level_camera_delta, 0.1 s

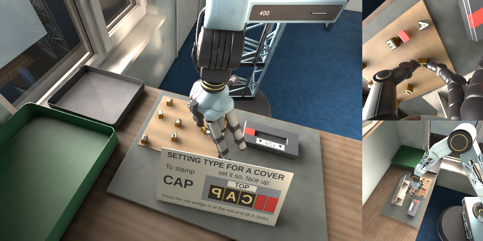R 81 519 359, 0 100 0, 61 0 -79, 19, tips 0 -23 176, 30 124 158, 0 20 178, -30 121 160. Camera 568, 1 81 59, 100 -1 0

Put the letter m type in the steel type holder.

R500493500500500500483t500504499i500493506m500494499r500496503
